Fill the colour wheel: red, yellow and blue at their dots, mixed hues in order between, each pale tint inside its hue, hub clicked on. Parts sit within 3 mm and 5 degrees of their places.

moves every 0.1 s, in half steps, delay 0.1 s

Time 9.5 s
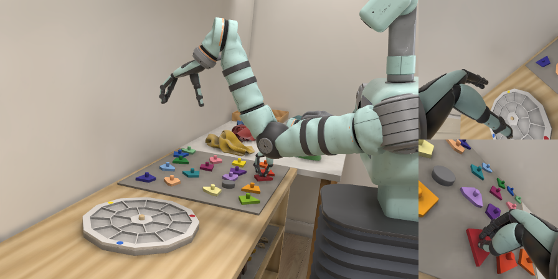C514 R556615613500600500416500554004t513531604i520543604m504553605e642571635 L484541527500600500598500478081t513510603i518411604m503411605e544557502

Rt500498500i500502500m500502500
R501494497t500498500i500503500m500502500
Rt500494500i500508500m500505500
R501488497t500492500i500512501m500506500
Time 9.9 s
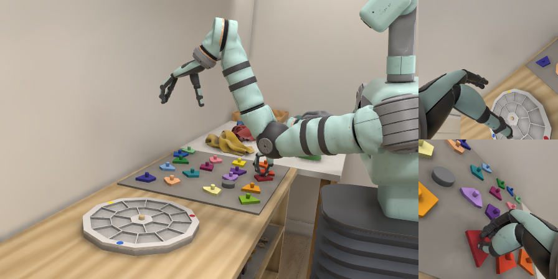C514 R556615613500600500416500554009t513529604i520546604m504555606e642570635 L484541527500600500598500478081t513510603i518411604m503411605e544557502

R501482497t500492500m501503500
R501474497i500506501
R502468499
R502476499
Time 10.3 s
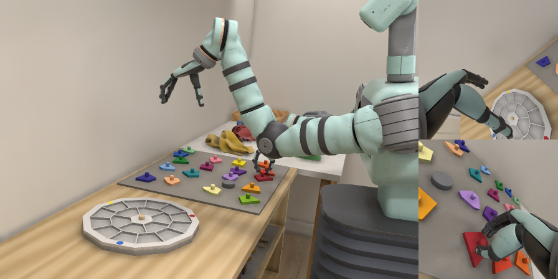C514 R556611613500600500416500554025t513521604i520557605m505559606e641569636 L484541527500600500598500478081t513510603i518411604m503411605e544557502

Ri500501500
R501496497
hold
R501498497t500501501i500497500m500497500
R503512501t500504501i500495500m500494500
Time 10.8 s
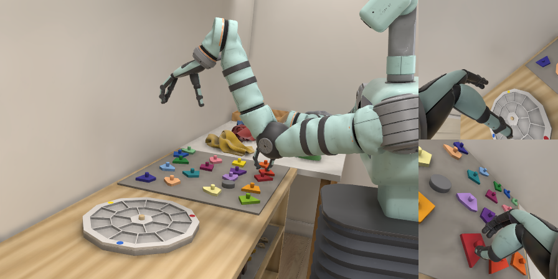C514 R556609613500600500416500554026t513520604i520558605m505559606e641567637 L484541527500600500598500478081t513510603i518411604m503411605e544557502

R504524505t500504500i500495500
R505526502t500506500i500494500m500494500
R504522499t500505500i500495500m500494500
R501510497t500505500i500494500m500494500
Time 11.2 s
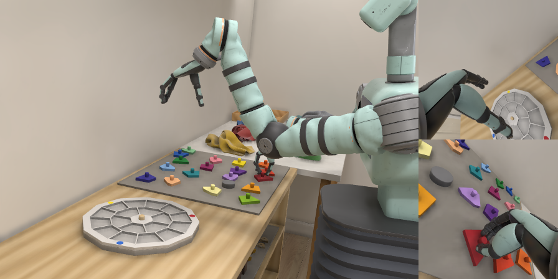C514 R556614613500600500416500554016t513524605i520553606m505553606e642569635 L484541527500600500598500478081t513510603i518411604m503411605e544557502

Rt500505500i500494500m500494500
Rt500501500i500494500m500499500
Rt500505499i500498499m500498499
Rt501510496i499497497m500495497
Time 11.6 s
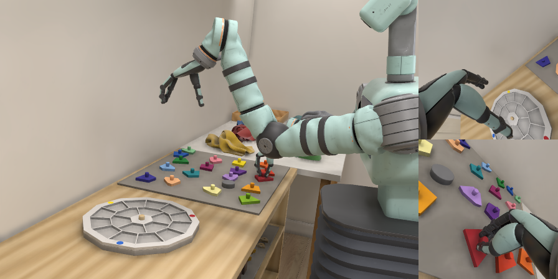C514 R556615613500600500416500554008t513527605i520547606m505548606e643570635 L484541527500600500598500478081t513510603i518411604m503411605e544557502

Rt502515494i498495497m499493496
hold
Ri499494498
R501494497t501512496m500493497
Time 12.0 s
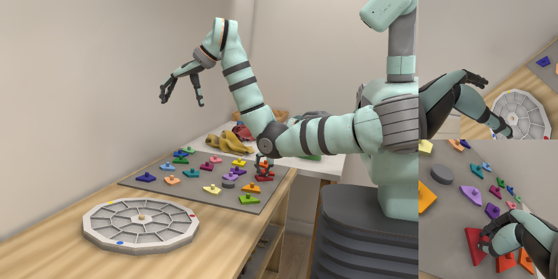C514 R556616613500600500416500554006t513529604i520548605m505548605e643570635 L484541527500600500598500478081t513510603i518411604m503411605e544557502

R501478497i499493497
R499462496
R488456491500496500500
R472456482500490500500
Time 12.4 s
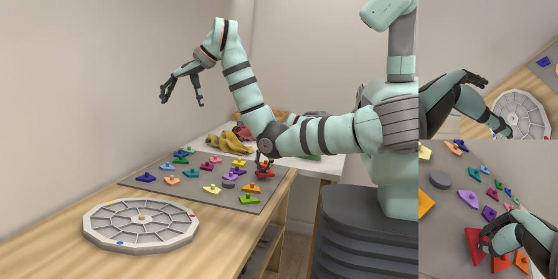C514 R555611613500600500416500554006t513529604i520547605m505548605e642569636 L484541527500600500598500478081t513510603i518411604m503411605e544557502

R451458469500480500500
R431464454500474500500
R415474439501468502500
R404484426501460502500
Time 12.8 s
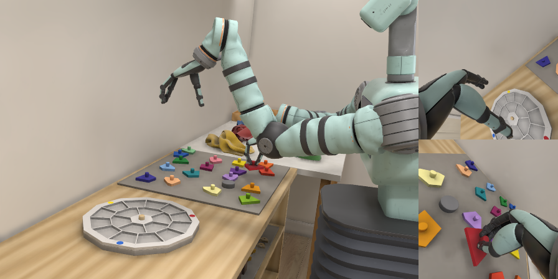C514 R543603605500600500408500540006t513529604i520547605m505548605e629569637 L484541527500600500598500478081t513510603i518411604m503411605e544557502

R402490416500456500500
R407494410500456500500
R412496406499456503500
R417496402499456503500
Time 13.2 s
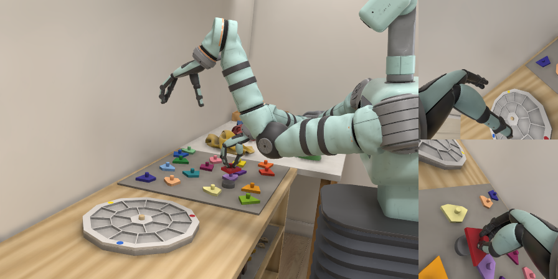C514 R522602587501600501400501509006t513529604i520547605m505548605e605574631 L484541527500600500598500478081t513510603i518411604m503411605e544557502

R423496396499456503500
R430496391499456503500t500513496i498494498
R435496387499456503500
R442498383498456501500
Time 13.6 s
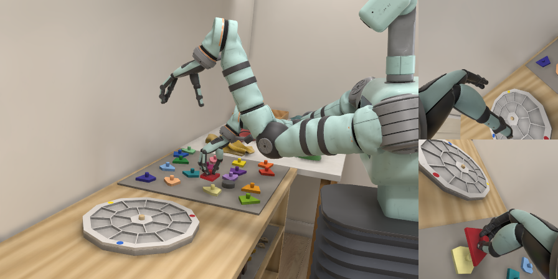C514 R505602565500600501403501476006t513529604i520547605m505548605e585576619 L484541527500600500598500478081t513510603i518411604m503411605e544557502

R449498380498456501500e428498417
R455498378499456503500
R462500375499458503500
R469504377499460503500
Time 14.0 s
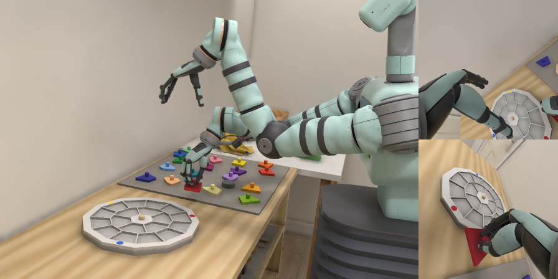C514 R494602539501600501416501445006t513529604i520548605m505548605e568574601 L484541527500600500598500478081t513510603i518411604m503411605e544557502

R477514394499466503500
R485524414498474501500
R491528439498482501500
R497526463499488503500
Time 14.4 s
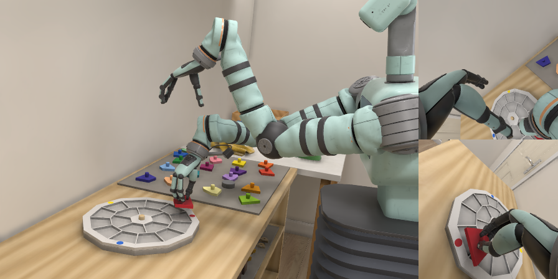C514 R489606518501600500432501427006t513529604i520548605m505548605e559571584 L484541526500600500598500478081t513510603i518411604m503411605e544557502

R502516482
hold
hold
hold
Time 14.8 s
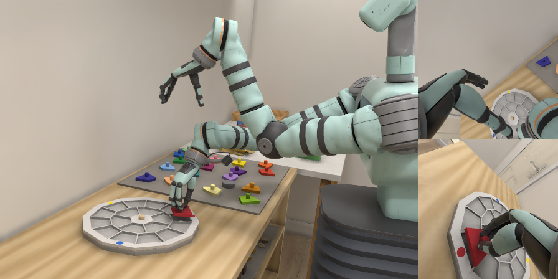C514 R489609514500600500434500425006t513529604i520547605m505548605e559572579 L484541526500600500598500478081t513510603i518411604m503411605e544557502

R498502501500494500500
R498508501498488501500
R500510500499490503500
R503512501501496502500
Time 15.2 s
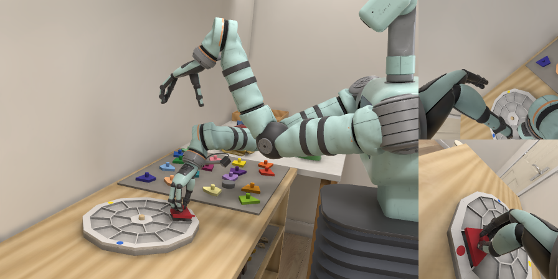C514 R488611514499600499438499421006t513529604i520547605m505548605e559572579 L484541526500600500598500478081t513510603i518411604m503411605e544557502

R503512501
R502508499t499513496
R502506499
hold
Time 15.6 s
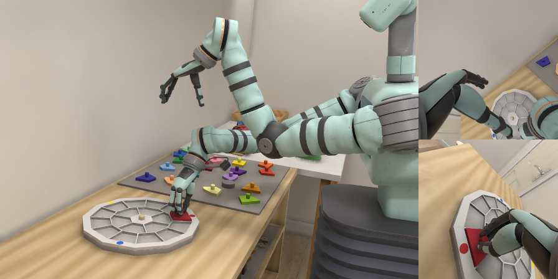C514 R488613514499600500439499421006t513529605i520547605m505547605e560573578 L484541527500600500598500478081t513510603i518411604m503411605e544557502

R500500500
hold
hold
R502498499500500500500t500507498i499497499m500497499
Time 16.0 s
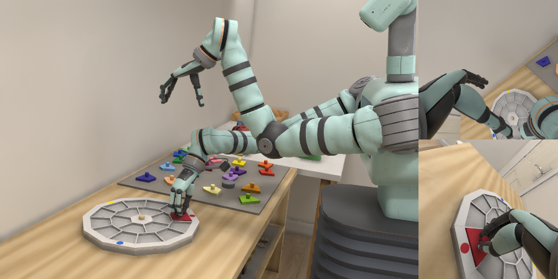C514 R488614514499600500439499421006t513529605i520547605m505548605e560573578 L484541526500600500598500478081t513510603i518411604m503411605e544557502

Rt500499500i500499500m500499500
R502496499i500501500m500501500
Rt500498500i500502500m500502500
Rt500498500i500502500m500502500
R502492499t500497500i500503500m500503500
R502478499t500492500i500508500m500509500
R503466501500502500500t500494500i500508500
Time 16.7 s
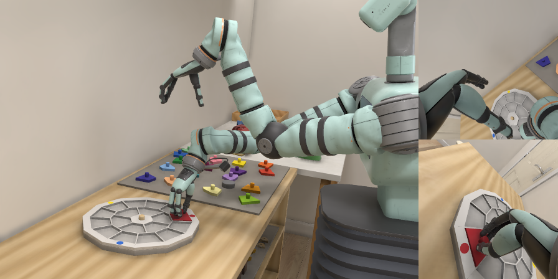C514 R488614514499600500439499421012t513526605i520550605m505550606e560573578 L484541526500600500598500478081t513510603i518411604m503411605e544557502

R508462510500508500500
R512462521500516500500
R517466543500530500500i500501500
R523470560499542498500
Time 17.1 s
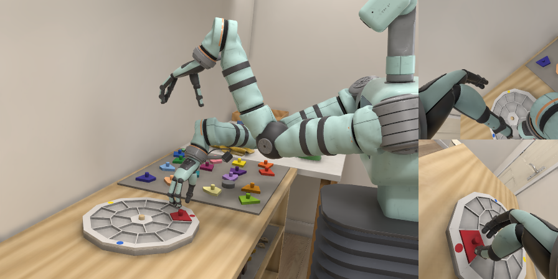C514 R489607516499600500436499423026t513520605i520558605m505558606e559572582 L484541526500600500598500478081t513510603i518411604m503411605e544557502

R531478576499554498500
R536488591500562500500
R537496599502566499500
R539498603501568497500
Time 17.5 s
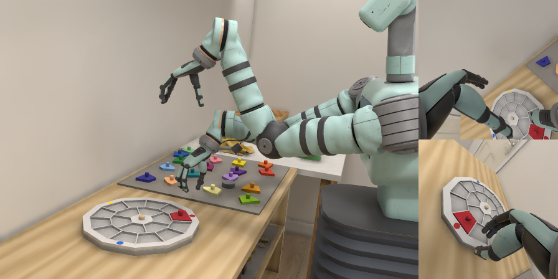C514 R495602533499600499410499456026t513520605i520558605m505559606e566575596 L484541527500600500598500478081t513510603i518411604m503411605e544557502

R540498607501568497500
R542498612502566499500
R546498617502566499500
R547498621501566497500
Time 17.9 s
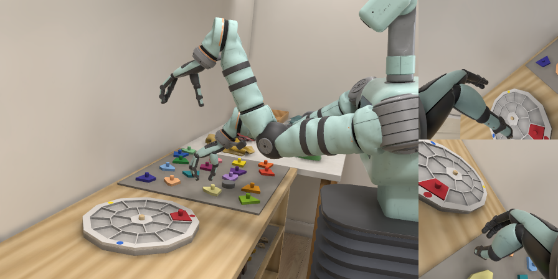C514 R503602557499600500400499505026t513520605i520558605m505559606e577579608 L484541527500600500598500478081t513510603i518411604m503411605e544557502

R545498622501564497500
R546498624502560499500
R546498624502556499500
R547498626503554497500
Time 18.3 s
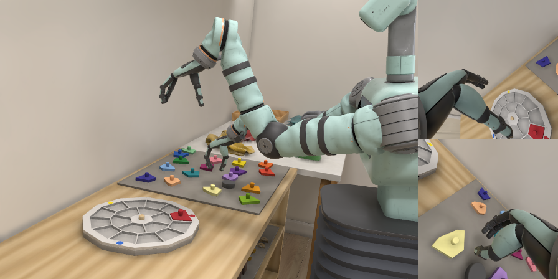C514 R512602581499600499411500545026t513520605i520558605m505559606e590582617 L484541527500600500598500478081t513510603i518411604m503411605e544557502

R548498623503550497500
R548498623502546499500
R548498623502542499500
R546500624501540497500
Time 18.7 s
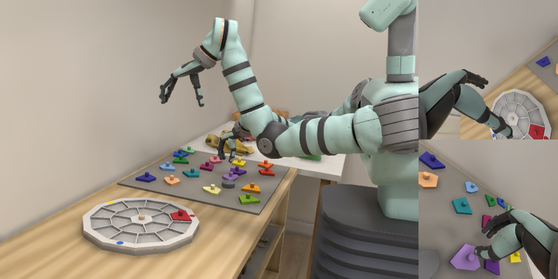C514 R522602608499600500434500576026t513520605i520558605m505559606e602581625 L484541527500600500598500478081t513510603i518411604m503411605e544557502

R546502624501536497500
R547506621502532499500
R541514604502524499500
R531524582502518499500
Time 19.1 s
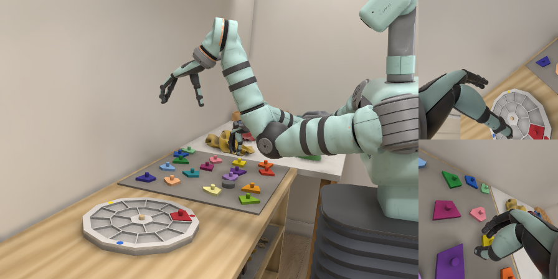C514 R532603639500600499461500592026t513520605i520558605m505559606e614577631 L484541527500600500598500478081t513510603i518411604m503411605e544557502

R522530556502512499500
R514530533502506499500
R507516514
hold
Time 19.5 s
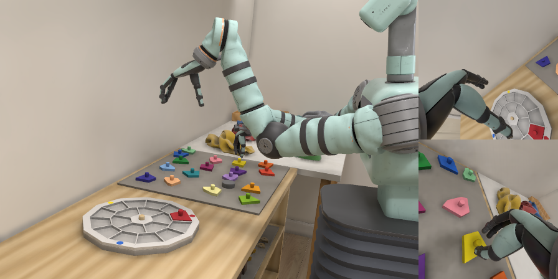C514 R537610653500600500470500595026t513520605i520558605m505559606e619576633 L484541527500600500598500478081t513510603i518411604m503411605e544557502

hold
hold
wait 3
R501496496
hold
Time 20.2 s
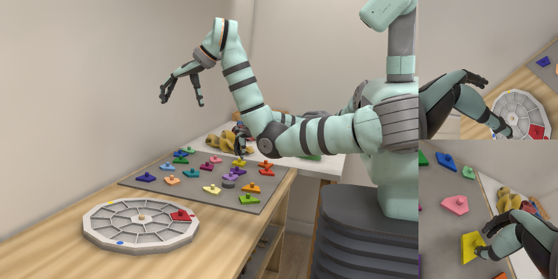C514 R537610653500600500470500595026t513520605i520558605m505559606e619576633 L484541527500600500598500478081t513510603i518411604m503411605e544557502

hold
hold
R504508499t500506500i500495500m500494500
R506520498
R503520497t500506500i500495500m500494500
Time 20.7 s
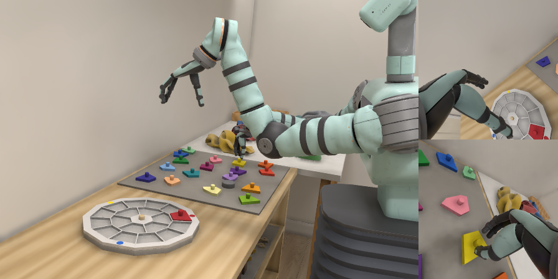C514 R537611653500600500470500595024t513521605i520557605m505558606e619576633 L484541527500600500598500478081t513510603i518411604m503411605e544557502

R501516497t500505500i500495500m500494499
Rt500505500i500495500m500494500
Rt500505500i500494500m500494500
Rt500506500i500494500m500494500
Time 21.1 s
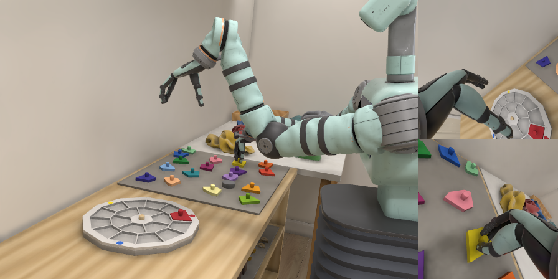C514 R538615653501600500470500595010t513527605i520551606m505550606e620578632 L484541527500600500598500478081t513510603i518411604m503411605e544557502

R501498497t500505498i499498499m500498498
Rt501510496i499496498m500497497
Rt501515494i498494497m500494496
hold
Ri498492497
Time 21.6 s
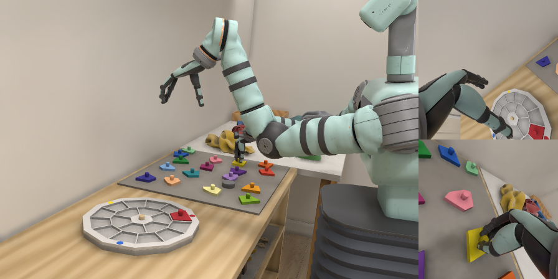C514 R538616653500600500470500595006t512530604i520549606m505548605e620578632 L484541527500600500598500478081t513510603i518411604m503411605e544557502

R502494499
R502478499t502514495m499493497
R497458503500498500500
R471434525500486500500
R441422549500472500500
